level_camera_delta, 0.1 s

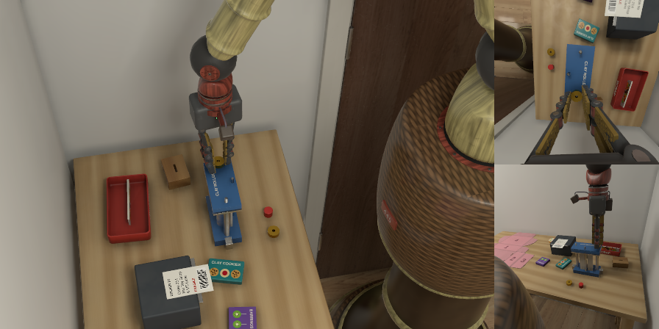R -53 1195 969, 0 100 0, -95 0 -31, 23. Camera 1359, 0 78 62, 100 0 0

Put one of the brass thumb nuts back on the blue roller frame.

R499500500500563500477
